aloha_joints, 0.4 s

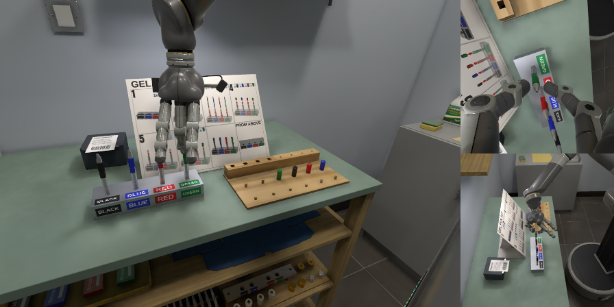R joints 32 53 38 90 -51 64 -144, 647 -44 147, -7 5 -100, -81 58 9, 20, tips 0 -23 176, 30 125 157, 0 20 178, -30 125 157. Torso joints 867. Camera 169 194 389, 69 -56 -46, -62 -79 3
[0.554, 0.919, 0.670, 1.568, -0.890, 1.108, -2.513, 0.13, 0.000, -0.023, 0.176, 0.030, 0.125, 0.157, 0.000, 0.020, 0.178, -0.030, 0.125, 0.157, 0.867]

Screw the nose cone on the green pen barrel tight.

[0.552, 0.919, 0.668, 1.568, -0.889, 1.107, -2.506, 0.02, 0.000, -0.016, 0.176, 0.030, 0.125, 0.157, 0.000, 0.008, 0.176, -0.030, 0.125, 0.157, 0.867]
